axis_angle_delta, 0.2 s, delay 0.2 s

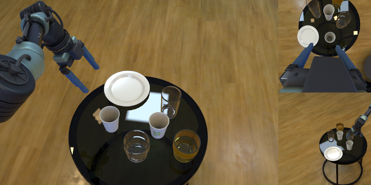R 417 25 724, 31 -23 -92, -79 -60 -11, 80. Camera 228 -499 1336, 36 50 -79, 81 -59 -1

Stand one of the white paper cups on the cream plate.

position: -0.3 -2.6 -2.3; rotation: -0.50 -0.21 0.84 17.0
